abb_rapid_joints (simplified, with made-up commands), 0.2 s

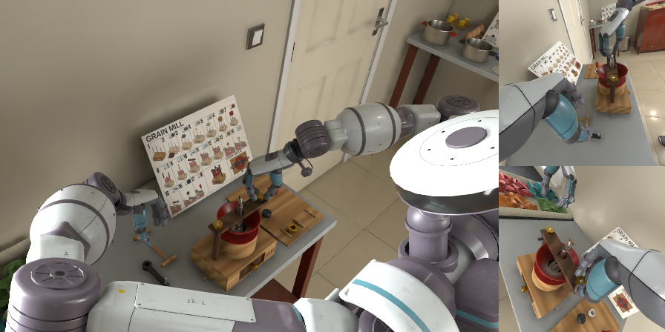R joints 96 65 -86 128 58 -55 37, 597 -175 991, 0 -1 -100, 84 55 -1, 14, tips 21 40 152, 35 75 154, 8 73 154. L joints 129 49 -128 97 -39 40 140, 678 161 1004, -27 -14 -95, -47 89 0, 56, tips 21 -20 153, 30 -97 155, 5 -96 155. Torso joints 497. Base. Camera -22 675 1992, 47 -59 -65, -72 -69 11
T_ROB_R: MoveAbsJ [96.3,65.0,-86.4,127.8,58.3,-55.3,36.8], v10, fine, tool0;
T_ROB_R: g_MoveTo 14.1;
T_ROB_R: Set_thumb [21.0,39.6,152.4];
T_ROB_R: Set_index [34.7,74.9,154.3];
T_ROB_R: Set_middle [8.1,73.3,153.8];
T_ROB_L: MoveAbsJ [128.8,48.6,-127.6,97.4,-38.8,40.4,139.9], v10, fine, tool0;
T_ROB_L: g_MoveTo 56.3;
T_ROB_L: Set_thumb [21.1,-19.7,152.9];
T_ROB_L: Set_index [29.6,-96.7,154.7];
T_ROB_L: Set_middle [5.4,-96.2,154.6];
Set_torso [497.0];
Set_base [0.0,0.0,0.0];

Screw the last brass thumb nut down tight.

T_ROB_R: MoveAbsJ [96.1,64.0,-86.5,129.4,52.3,-60.0,48.3], v40, fine, tool0;
T_ROB_R: g_MoveTo 0.5;
T_ROB_R: Set_thumb [26.2,76.2,136.7];
T_ROB_R: Set_index [30.4,56.1,147.0];
T_ROB_R: Set_middle [7.5,56.3,145.3];
T_ROB_L: MoveAbsJ [128.7,48.6,-127.6,97.3,-38.7,40.4,139.8], v10, fine, tool0;
T_ROB_L: g_MoveTo 56.1;
T_ROB_L: Set_thumb [21.1,-19.4,152.9];
T_ROB_L: Set_index [29.6,-96.8,154.7];
T_ROB_L: Set_middle [5.5,-96.6,154.6];
